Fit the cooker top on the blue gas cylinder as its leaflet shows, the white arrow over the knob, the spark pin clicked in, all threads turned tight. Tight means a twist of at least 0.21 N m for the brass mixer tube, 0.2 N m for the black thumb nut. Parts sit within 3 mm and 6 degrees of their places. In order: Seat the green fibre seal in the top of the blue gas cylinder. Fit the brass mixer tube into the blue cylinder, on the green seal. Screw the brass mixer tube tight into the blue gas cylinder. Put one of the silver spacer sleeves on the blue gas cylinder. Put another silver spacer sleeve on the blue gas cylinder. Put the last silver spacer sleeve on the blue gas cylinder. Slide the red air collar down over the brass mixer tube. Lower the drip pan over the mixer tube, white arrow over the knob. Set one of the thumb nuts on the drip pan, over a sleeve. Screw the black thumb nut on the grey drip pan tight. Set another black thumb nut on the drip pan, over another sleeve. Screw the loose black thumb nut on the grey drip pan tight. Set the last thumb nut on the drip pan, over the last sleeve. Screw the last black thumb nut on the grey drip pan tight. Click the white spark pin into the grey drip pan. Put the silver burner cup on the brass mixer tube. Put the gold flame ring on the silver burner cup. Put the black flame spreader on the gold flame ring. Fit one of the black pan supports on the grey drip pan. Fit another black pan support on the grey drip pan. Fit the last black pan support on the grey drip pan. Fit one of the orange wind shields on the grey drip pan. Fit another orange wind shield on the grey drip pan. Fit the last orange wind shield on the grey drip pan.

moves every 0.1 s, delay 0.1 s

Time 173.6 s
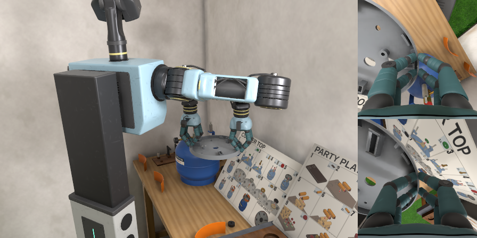C518 R558618533499600500595500468000t518494630i519507631m481507630r481494631e563548458 L508618550500600500405500532000t519506630i519493630m481493630r481507630e444561593

R523454531500480500500 L512454496500479500500
R521455530500480499500e510496529 L513456496500480500500
R520457530500481499500e509494530 L513457496500481500500
R517461526500483499500 L512462496501483500500
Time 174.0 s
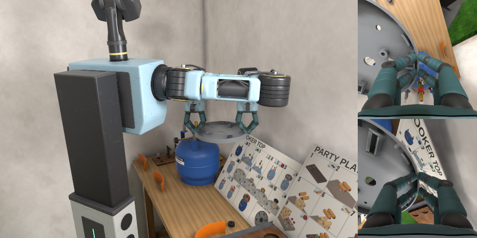C518 R565603543499600500599501490000t518494630i519507631m481507630r481494631e566547467 L513603549500600500400500510000t519507630i519493630m481493630r481507630e448556590

R513468522500486500500 L510469496501486500500
R509478517500489500500 L508479497501490500500
R507488512500493499500 L505489498500493499500
R504495507500496499500 L502495499500495499500
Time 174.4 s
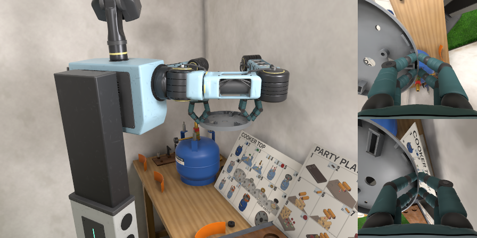C518 R569596550499600500600501503000t518494630i519507631m481507630r481494631e567546473 L516595548500600500400500497000t519506630i519493630m481493630r481507630e451552587

L500498500
Rt501518489i500472482m500472482r500529480 L498499500500499500500
hold
hold
B500500501
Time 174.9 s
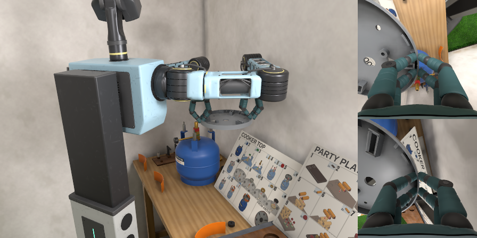C518 R570595551500600500600500506000t519494630i519507631m481507630r481494631e568546475 L517595548500600500400500493000t519506630i519493630m481493630r481507630e452552587

Lt500480489i500528482r500475485 B503504510
B507510526
B511517544
B514523558
